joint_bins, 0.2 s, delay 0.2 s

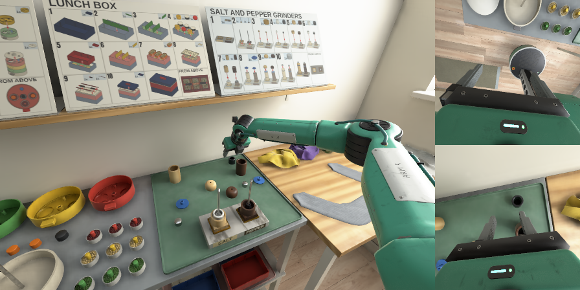R joints 99 47 -108 79 -100 55 37, 783 -363 102, 49 0 -87, 0 -100 0, 52. L joints 139 80 -98 128 124 -116 55, 335 382 336, 0 0 -100, 0 -100 0, 110. Torso joints 601. Base. Head -22 30. Camera 138 -33 567, 80 -32 -50, -37 -93 0

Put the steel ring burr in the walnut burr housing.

122 123 130 113 133 124 118 122 128 128 128 128 128 128 128 255 128 128 128 128 128 128
